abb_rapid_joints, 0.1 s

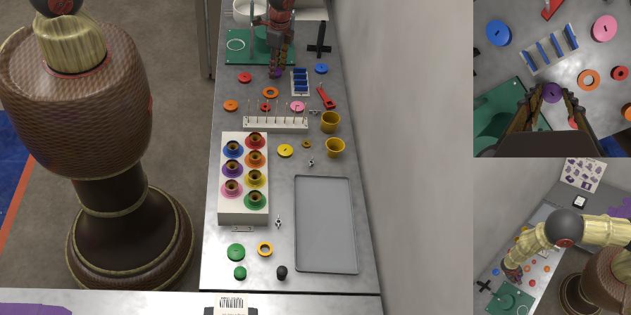R joints -25 44 32 77 0 27 51, 588 263 34, 0 0 -100, -45 -89 0, 45. Torso joints 357. Camera 474 -974 1093, -1 62 -78, 100 1 0
MoveAbsJ [-25.1,44.1,31.7,76.7,0.4,27.2,51.4], vmax, fine, tool0;
g_MoveTo 45.0;
Set_torso [357.3];

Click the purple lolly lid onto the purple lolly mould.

MoveAbsJ [-24.4,39.3,31.7,80.0,0.3,28.8,49.2], vmax, fine, tool0;
g_MoveTo 35.3;
